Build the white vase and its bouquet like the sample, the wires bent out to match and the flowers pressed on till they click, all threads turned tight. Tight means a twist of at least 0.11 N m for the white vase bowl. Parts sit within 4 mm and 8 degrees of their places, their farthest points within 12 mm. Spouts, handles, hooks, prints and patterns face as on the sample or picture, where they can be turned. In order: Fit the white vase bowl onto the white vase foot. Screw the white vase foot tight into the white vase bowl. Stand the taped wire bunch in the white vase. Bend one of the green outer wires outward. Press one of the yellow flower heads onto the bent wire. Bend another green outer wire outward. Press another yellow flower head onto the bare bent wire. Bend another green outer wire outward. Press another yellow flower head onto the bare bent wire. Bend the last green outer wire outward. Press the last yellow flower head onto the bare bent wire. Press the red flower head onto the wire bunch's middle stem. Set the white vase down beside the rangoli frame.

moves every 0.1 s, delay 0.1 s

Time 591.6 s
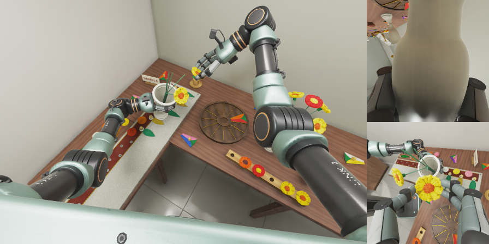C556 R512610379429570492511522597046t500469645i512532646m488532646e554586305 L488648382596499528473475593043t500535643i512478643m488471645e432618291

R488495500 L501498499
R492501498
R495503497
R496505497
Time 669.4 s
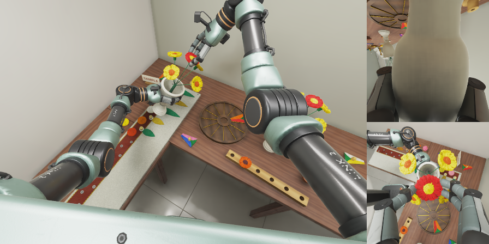C556 R507602388446584505512501599046t500469645i512532646m488533647e546577308 L493651393591524534470481594042t500534643i512478643m488472644e437614297

R496510498
R495512497
R494514497
R494514497t500534487m500470490 Li500517496m500524494
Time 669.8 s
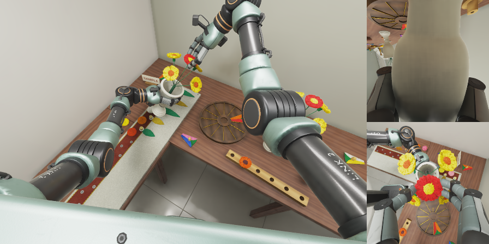C556 R506604388445584506512501599046t500469645i512532646m488533647e545578308 L492653393591524534470482594042t500534643i512478643m488472644e437614297

R495514497t500534486i500472492m500471491
R496513496
R497511496
R498507496
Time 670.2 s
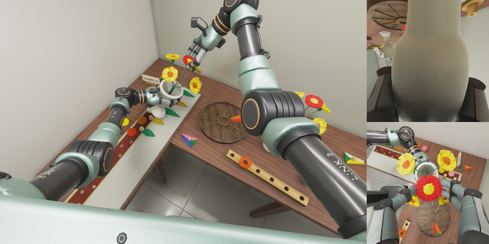C556 R505606388445584506512500599046t500469644i512532646m488533646e545578308 L491654393591524534470483594042t500534643i512478643m488472644e437614297

R500504495
R502500495
R504496496
R505493496
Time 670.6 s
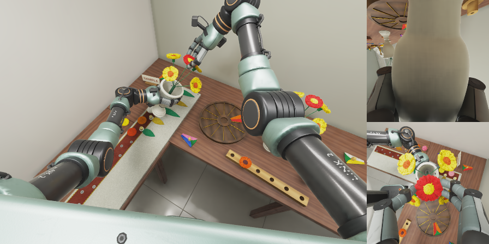C556 R506604388445584506512501599046t500469644i512532646m488533646e545578308 L492653393591523534470482594042t500534643i512478643m488472644e437614297

R506492496 L503494500
R505493497
R503494498
R502496497
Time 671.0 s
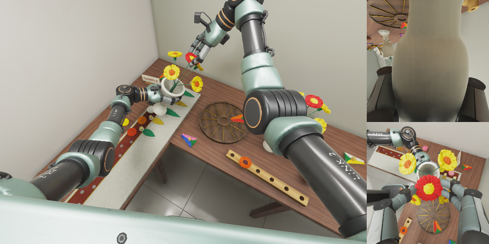C556 R508602388446584506512501599046t500469644i512532646m488533646e546577308 L493651394591524534470481594042t500534643i512478643m488472644e437614297

hold
R501498498
hold
hold
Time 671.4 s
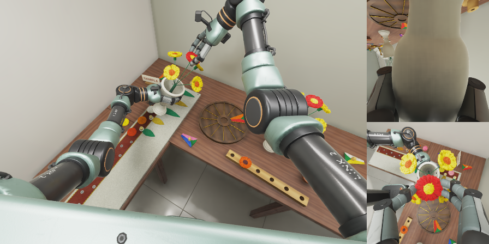C556 R508601388446584505512501599046t500469644i512532646m488533646e547577308 L493651394591524534470481594042t500534643i512478643m488472644e437614297

R500500498
R499502498
R498504497
R497506497
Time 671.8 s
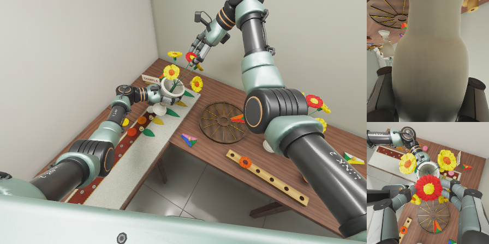C556 R508602388446584505512501599046t500469644i512532646m488533646e546577308 L493652393591524534470481594042t500534643i512478643m488472644e437614297

R496508498
R495510498
R494512497
R494514497
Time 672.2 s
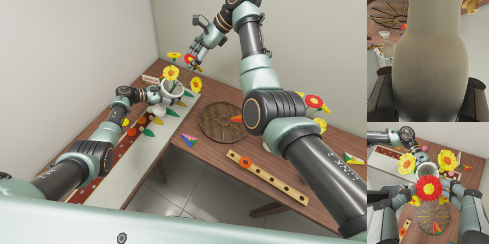C556 R506604388445584506512500599046t500469644i512532646m488533646e546578308 L492653393591524534470482594042t500534643i512478643m488472644e437614297

R494516497
R493517497
R494517496
R494516496
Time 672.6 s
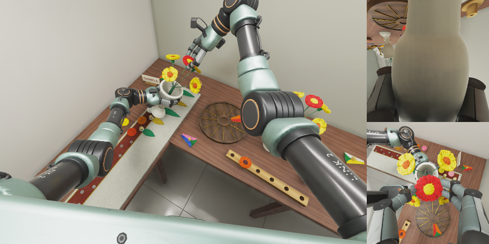C556 R505606389445584506512500599046t500469644i512532646m488533646e545578308 L491655393591524534470483594042t500534643i512478643m488472644e436614297

R495514495
R497511495
R499506495
R501502495
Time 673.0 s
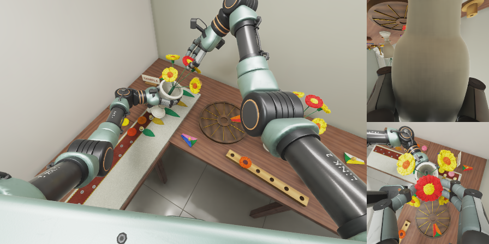C556 R505606388445584506512500599046t500469644i512532646m488533646e545578308 L491655393591524534470483594042t500534643i512478643m488472645e436614297

R503498495
R505495495
R505492496
R505491496
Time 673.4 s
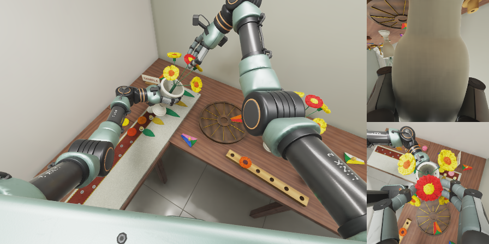C556 R507603388445584506512501599046t500469644i512532646m488533646e546578308 L492652393591523534470482594042t500534643i512478643m488472645e437614297

R505492497
R504493497
hold
hold
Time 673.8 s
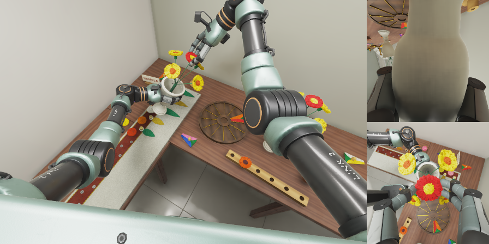C556 R508601388446584506512500599046t500469644i512532646m488533646e546577308 L493651394591524534470481594042t500534643i512478643m488472644e437614297

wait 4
R501498497
hold
hold
hold
R499499497
R497500497500500499500
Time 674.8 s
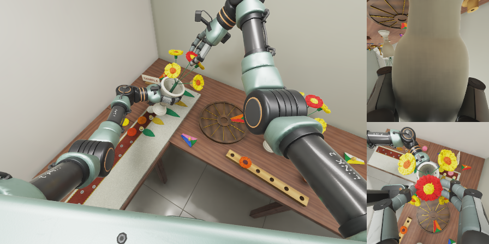C556 R508601388446584506512501599046t500469644i512532646m488533646e546577308 L493651394591524534470481594042t500534643i512478643m488472644e437614297

R494500497499499498500
R493501497499499498500
R494501497499500498500
R496501497
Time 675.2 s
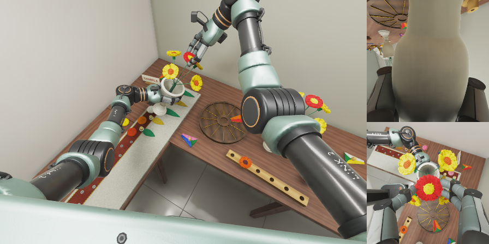C556 R506602388448585506512500599046t500469644i512532646m488533646e545576308 L493652393591524534470481594042t500534643i512478643m488472644e437614297

R499499497
hold
hold
R500499497500499500500t500519495i500485497m500485497
Rt500499500i500499500m500499500
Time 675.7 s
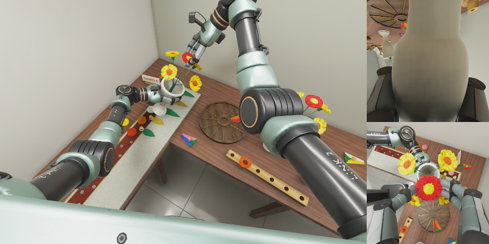C556 R505602388448585506512500599046t500469644i512532646m488533646e544576308 L493652393591524534470481594042t500534643i512478643m488472644e437614297

Rt500499500i500501500m500501500
R501499497t500498500i500503500m500503500
Rt500498500i500504500m500504500
Rt500494500i500507500m500507500
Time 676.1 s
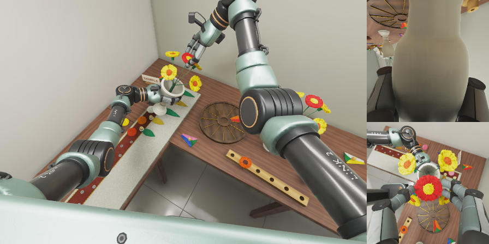C556 R505602387448585506512500599052t500466645i512534646m488535646e544576308 L493651394591524534470481594042t500534643i512478643m488472644e437614297

Rt500493500
Rm500503500
Rt500497501
hold
